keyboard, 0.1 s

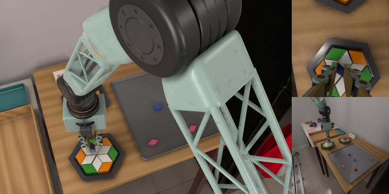R -150 955 488, 0 100 0, 99 0 12, 17. Camera 1026, 3 81 59, 100 -4 0

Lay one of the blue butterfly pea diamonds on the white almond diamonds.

> f4 x1
